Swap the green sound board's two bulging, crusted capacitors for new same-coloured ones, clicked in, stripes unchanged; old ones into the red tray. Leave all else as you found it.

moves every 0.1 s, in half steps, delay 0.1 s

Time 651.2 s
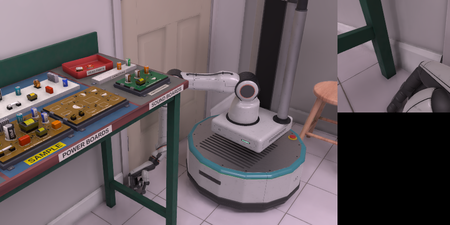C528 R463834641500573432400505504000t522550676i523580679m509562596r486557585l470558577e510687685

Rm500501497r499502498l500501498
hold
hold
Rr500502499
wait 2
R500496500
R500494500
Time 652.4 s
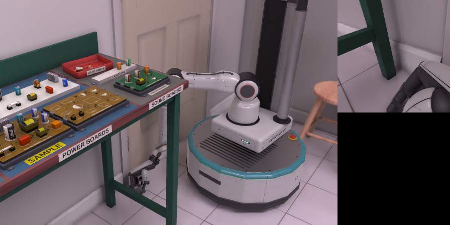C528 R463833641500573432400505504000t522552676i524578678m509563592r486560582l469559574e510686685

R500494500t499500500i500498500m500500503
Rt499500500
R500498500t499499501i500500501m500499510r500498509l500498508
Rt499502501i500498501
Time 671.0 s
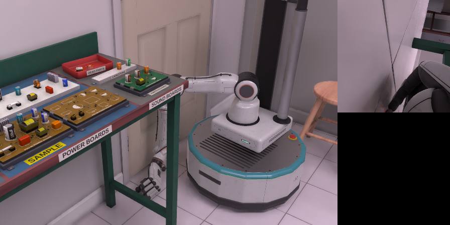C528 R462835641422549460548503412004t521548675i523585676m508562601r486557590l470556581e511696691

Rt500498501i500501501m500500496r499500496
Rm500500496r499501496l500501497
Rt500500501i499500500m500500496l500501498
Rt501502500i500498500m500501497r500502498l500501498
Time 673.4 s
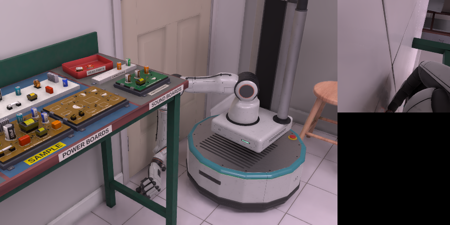C528 R462835641422549460548503412002t521549676i523583678m509562596r486559585l469557577e511696691

Ri500497500m500500501l501500501
R500496500i500498500
R500494500
R500492500
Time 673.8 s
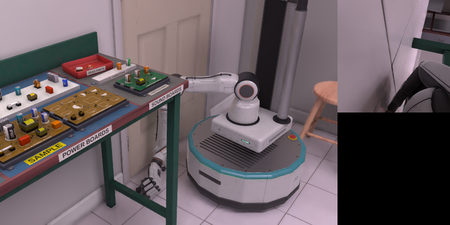C528 R462835641422549460548504412002t521549676i522583678m509562596r486559585l470557578e511696691

R500490500
R500490500
R500490500
R500490500
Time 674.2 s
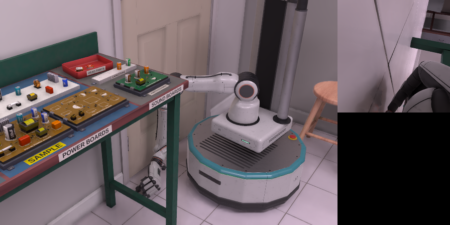C528 R462833641422549460548504412002t521549676i522583678m509562596r486559585l470557578e511694691

R500490500
R500492500
hold
hold
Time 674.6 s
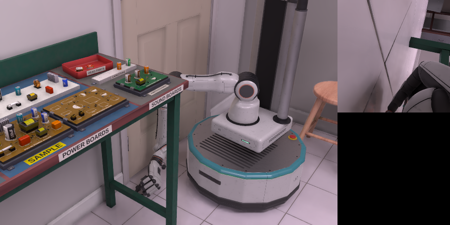C528 R462832641422549460548504412002t521549676i522583678m509562596r486559585l470557578e510693691

R500488500
R503476499
R504464497501500498500t500503500i500496499
R506458494501504494500
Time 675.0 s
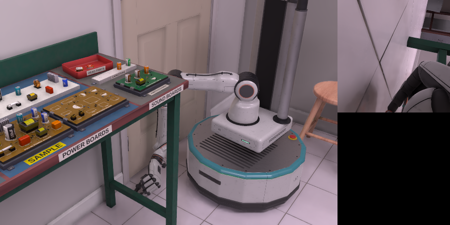C528 R463829641422549460548504412002t521549676i522583678m509562596r486559585l470557578e510690691

R511456488503508486500
R521454482506512480500
R525448479508518477500t501505499i501496499
R529444475510520473500
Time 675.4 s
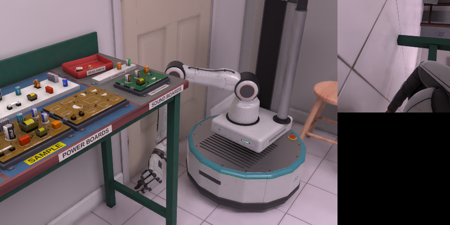C528 R467818638427561470539501408002t521549677i522582678m509562596r486559585l470557578e511672685

R530442473509518471500
R529442475509518471500t500505498i500494498m500500499l500500499
R526448477507518474500t500506498m500501498r499500498l500501498
R522458480505514478500t501507498i501493498m500501496r499501497l500501497
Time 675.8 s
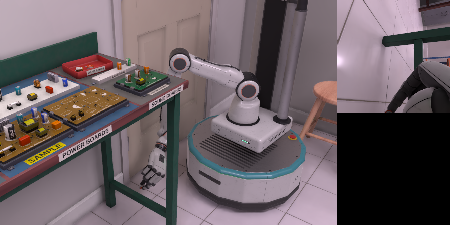C528 R472808634437575482527500404001t522550676i522582678m509562596r486559585l470557577e515656677

R514470487504510484500t501506498i501494498r500501497
R506480492502506492500t501505499i501495499m500500497r500501498
R505490496502502496500t500504499i500496499m500499500r500500501l501500500
Rm500499502l501500501
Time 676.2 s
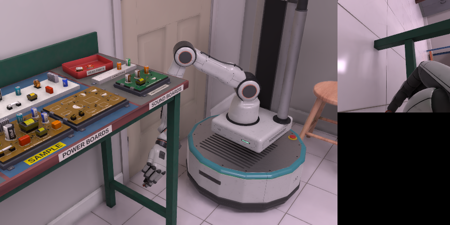C528 R476803631444582488520500402002t522549676i523582678m509563592r486560582l469558575e520646671

Rm500499503r500499502l501499502
Rr500499502
hold
hold
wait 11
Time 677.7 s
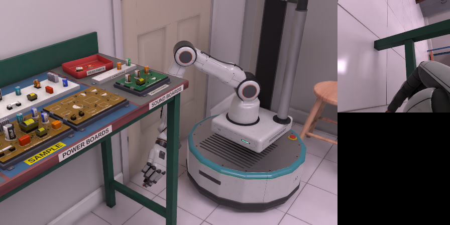C528 R476803631444582489520500402001t521549676i522582678m509562595r486559585l470557577e521646671

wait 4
R494492499499504497500
R488484501500508496500
R486478501501512494500m500500501l500500501
R486474501501514494500
R483472502503514495500
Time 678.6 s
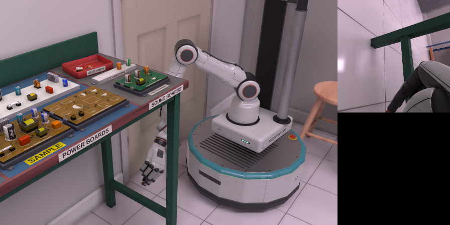C528 R474800632446584492515500401001t521549676i522582678m509562595r486559585l469557577e522643670

R481468501501516494500
R481466501501518494500
R481462501502520492500
R480458499500522491500
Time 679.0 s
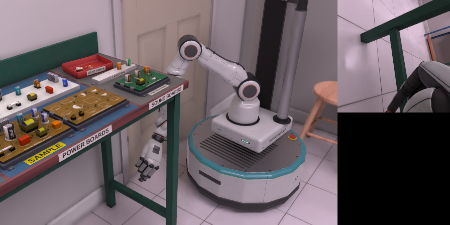C528 R470794632449586499503500400001t521549676i522582678m509562596r486559585l469557578e526637669

R480456499499522493500t501505499i501495498m500501499l501501499
R482454500499522493500r500501499
R482450500498524492500i501496499
R483446498498526492500t500505499
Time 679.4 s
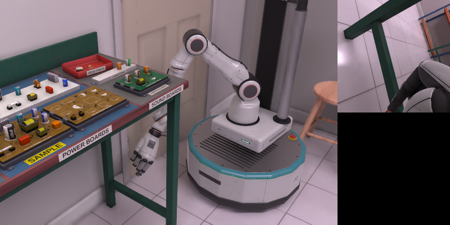C528 R466785633456589506486500401002t522549677i523582678m509563595r486559585l469558577e533629667

R486446497497528494500t500506499i500495499
R487444495495528493500t500504499i500495499
R488442496495528493500t501505498i501494498
R489438494495530493500t501506498i501493498m500500499r500500499l500500499
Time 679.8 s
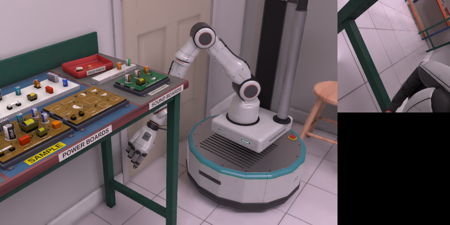C528 R463772632464593512464498407002t521549677i522582678m509563595r486559585l470558577e543620666

R490436493492532494500t501505499i501495498
R494434494490532493500t501507498i501495498m500500498r499500498
R497434494489532494500i501494498m500500498r499501498l501501498
R498432492489532494500t501509498i501493498m500500497r500501497
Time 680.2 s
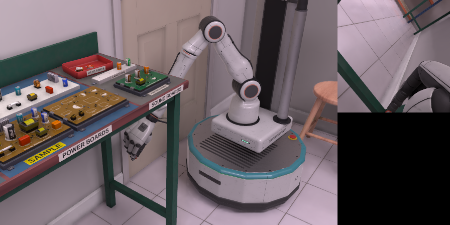C528 R461760631472595513445495417002t522549677i523582678m509563594r486559583l469558576e551614665

R499434493489532494500i501491498m500501497r500501497l500501498
R502430492487532495500m500501497r500501498l500501498
R506432492485532494500i501491497
R508434493485532494500r500501499
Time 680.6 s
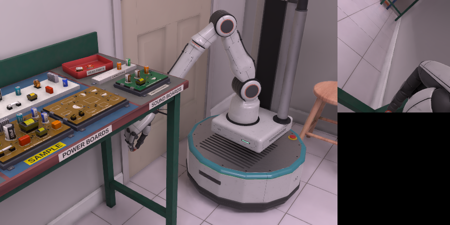C528 R462744629479597509424490436002t522550677i523581678m509564590r486561580l469559573e566607667

R509432491485532494500
R511432492484532496500
R513436493482532495500
R515436492482532495500
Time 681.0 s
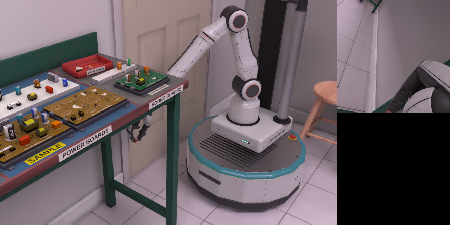C528 R464732627484599502412486455002t522549677i523581678m509564590r486561580l469560572e575603669

R515440492482530495500
R517442493482528495500
R519444494480528494500
R521444495480528496500
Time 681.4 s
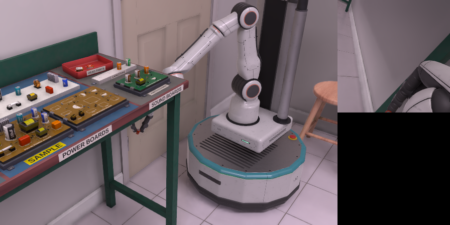C528 R468717625487599490403485482002t522549677i523581678m509564590r486561580l469560572e590600673

R523448494481528497500
R522450496482526495500
R522452498480526494500
R522456498480524494500
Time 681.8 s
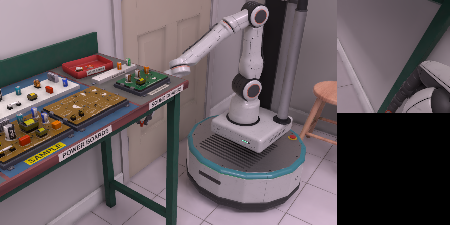C528 R473705624486596478401486505002t522549677i523581678m509564590r486561580l469560572e600600677

R522458498482522495500
R522460498484520496500
R521464500484520496500
R521468500484518496500
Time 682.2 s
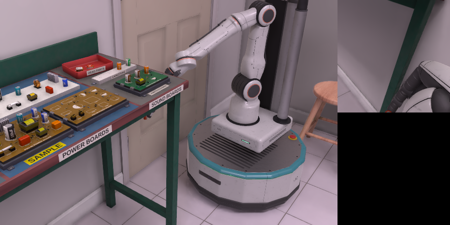C528 R477696623483593467403491524002t522549677i523581678m509564590r486561580l469560572e609601681

R520470501484516496500
R518472500486516497500
R516474499488514496500
R515478501490512497500
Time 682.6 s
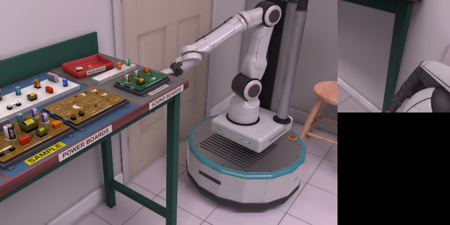C528 R481690622480589459407496536002t522549677i523581678m509564590r486561580l469560572e614602684

R512482502490510497500
hold
Rt500508498i501494498m500500499
R500500500t500507498i501495498
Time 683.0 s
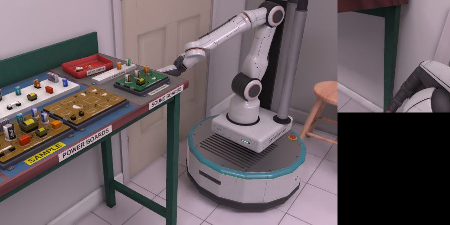C528 R483686622478587455410500543002t522549677i523581678m509564590r486561580l469560572e617603686

Rt500504499i501497499m500499502r500499501l501499501
Rm500499504r500499503l501498503
R500496500i500496499m500499505r500498504l501498504
R500488500e500488500
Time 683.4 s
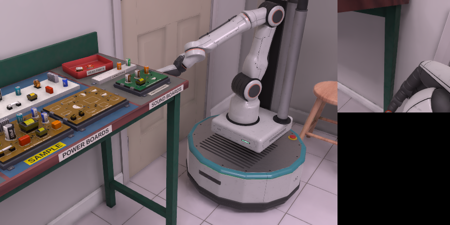C528 R483686622479587455409500542002t521549677i523582678m510563592r486560582l469558574e617603686

R500478500m499499503r500499502e500478500
R500472500e500470500
R500466500e500464500
R500458500e500460500
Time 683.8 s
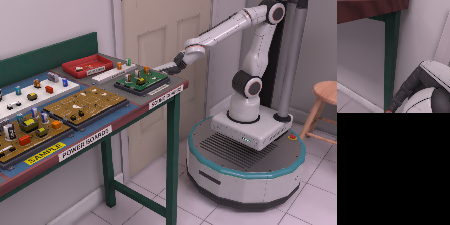C528 R483682622479587455409500542001t521549677i522582678m509562595r486559584l469557576e617599686

R500450500e502458501
R500448500e504460502
R500452500e502460501
R499460502e500460500
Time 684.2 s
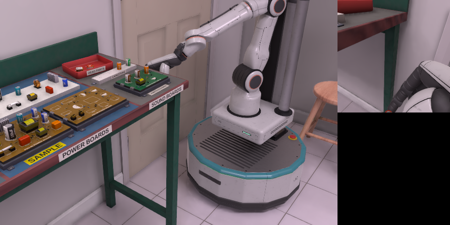C528 R483670622479587455409500542001t521549677i522582678m509562596r486559585l469557577e618588686

R499462502e500460500
R500460500e500458500
R500460500e500458500
R500458500e500460500
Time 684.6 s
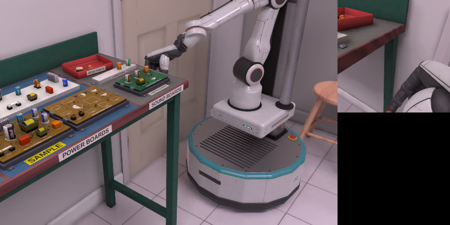C528 R483661622479587455409500542001t521549677i522582678m509562596r486559585l469557577e618579686

R500460500e500460500
R500462500e500460500
R500462500e500460500
R500456500e502460501
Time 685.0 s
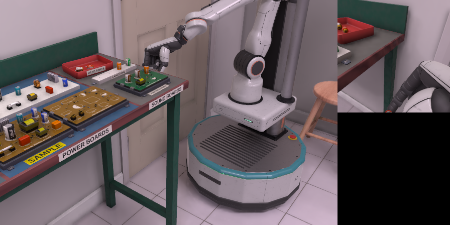C528 R483654622479587455409500542001t521549677i522582678m509562596r486559585l469557577e618572686

R500458500e502460501
R500460500e500460500
R500464500e500460500
R500460500e500458500
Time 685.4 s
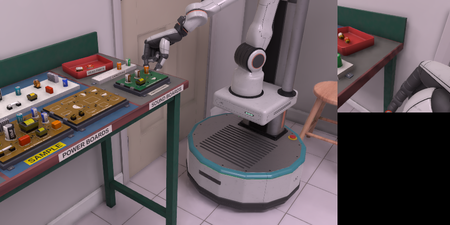C528 R483645622479587455409500542001t521549677i522582678m509562596r486559585l469557577e618564686

R500460500e500458500
R500456500e502458501
R499458502e500458500
R499460502e500458500
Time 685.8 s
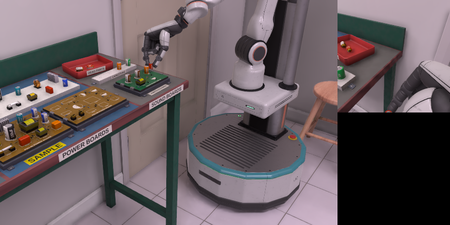C528 R483635622479587455409500542001t521549677i522582678m509562596r486559585l469557577e618552686

R500460500e500458500
R502460501e500460500
R500456500e502458501
R500456500e500458500
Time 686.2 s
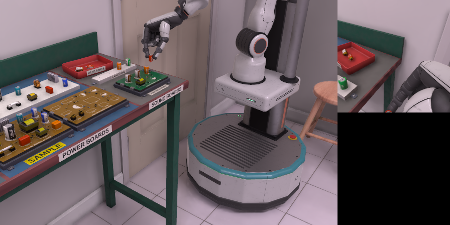C528 R483627622479587455409500542001t521549677i522582678m509562596r486559585l469557577e618546686

R500458500e500460500
R500458500e500460500
R500460500e500460500
R500460500e500458500
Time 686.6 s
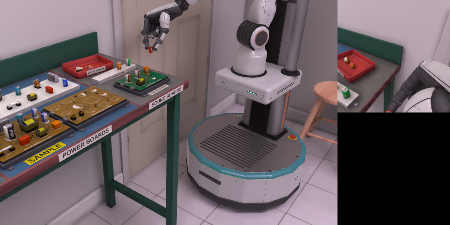C528 R483617622479587455409500542001t521549677i522582678m509562596r486559585l469557577e618535686

R500466500e498458499
R499474502e496460498
R499482502e498472499
R500488500e500488500
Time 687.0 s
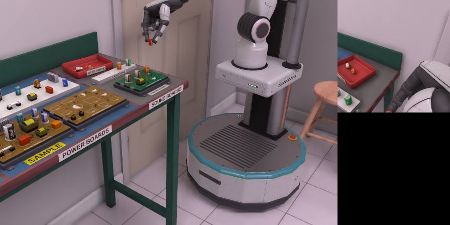C528 R483611622479587455409500542001t521549677i522582678m509562596r486559585l469557577e617528686

R502496501
hold
hold
hold
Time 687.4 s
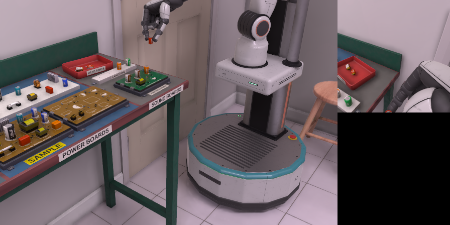C528 R483610622479587455409500542001t521549677i522582678m509562596r486559585l469557577e617526686

R493498492500502500500
R487498482
R476498465500506500500
R464498449500508500500
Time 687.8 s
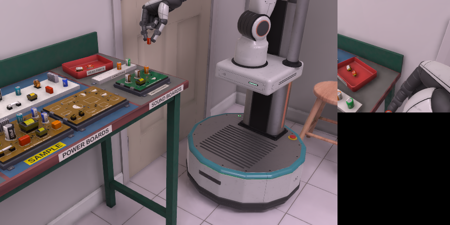C528 R481610620478587455410500544001t521549677i522582678m509562596r486559585l469557577e615526685

R453498434499508502500l501500501
R450498428499510502500t500505498i501495498l501500500
R447498425499512502500t500506498i501494498m500501499r499501499
R447496425499512502500t500507498i501493498m500501497r499501497l500501498
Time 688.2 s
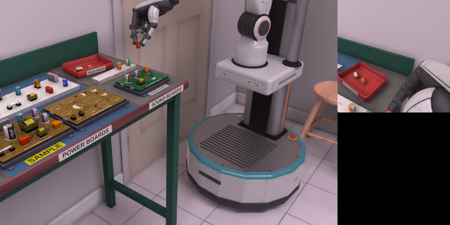C528 R469610604474587457414500551001t521550676i523582678m509562595r486559585l470557577e597524675

R447496425499510502500t501508498i501492498m500501496l500501497
R446496426499510502500t501509498m500500496r500501497
R446498426499510502500m500501497r500501497l500501498
R448498427499510502500r500502498l500501498
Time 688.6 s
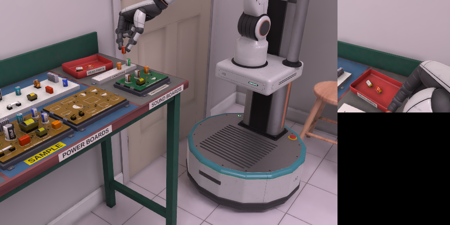C528 R458609589471587460418499557001t521550677i523582678m509563591r486560581l469558574e585526665

R451496431500510504500m500501498
R455498435498510504500
R464504449499508502500
R475512466499504502500
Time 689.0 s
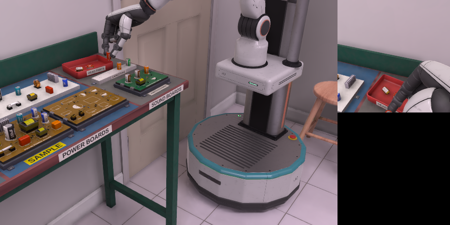C528 R447610574468587462423499563002t521550677i523582678m509565589r486561580l469559572e572532651

R483516480
R489520487
R493522492499500502500t501506498i501494498
R494524494t501504499i501497499m500499502r500499501l501499502
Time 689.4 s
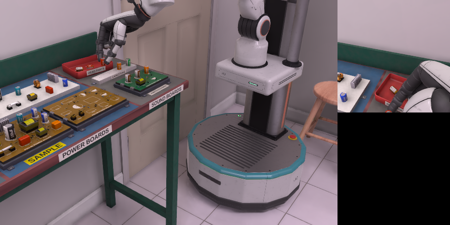C528 R444614570467587463423498564002t521550677i523582678m509565589r486561580l469559572e566535645

R497522496m500498504r500498503l501499503
R498520499m500498505r500498504l501499504
R498508499i500496499m500499504r500499503l501499503
hold
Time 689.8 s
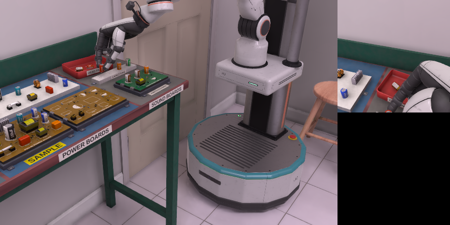C528 R443619569466586463423498564001t522550677i523583678m509562594r486559584l469558576e565537643

hold
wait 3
R503498504
hold
hold
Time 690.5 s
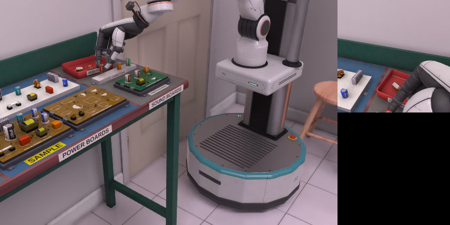C528 R443619569466586463423498564001t522550677i523583678m509562595r486559584l469557577e565537644

hold
R498502499
R496504495
R497506494
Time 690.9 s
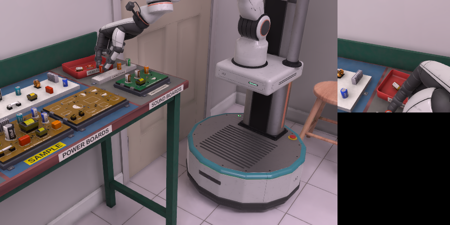C528 R442619569466586463423498564001t522550677i523583678m509562595r486559584l469557577e564537643

R497506494
R497504494
R498504495
R499502497
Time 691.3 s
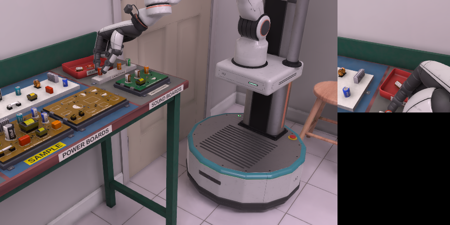C528 R441621567466586463423498564001t522550677i523583678m509562595r486559584l469557577e563539641

R500502500
hold
R501500503
hold
hold
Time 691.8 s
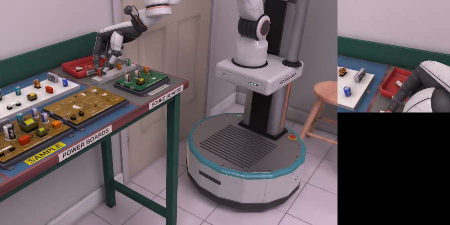C528 R441622567466586463423498564001t522550677i523583678m509562595r486559584l469557577e563539641

R502500501
R502502501
hold
hold
hold
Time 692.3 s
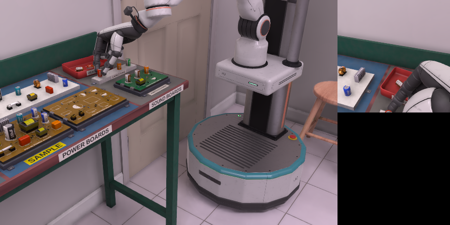C528 R441622567466586463423498564001t522550677i523583678m509562595r486559584l469557577e563539641

hold
hold
hold
R501500503
hold
hold
R502498501
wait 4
R501500503
hold
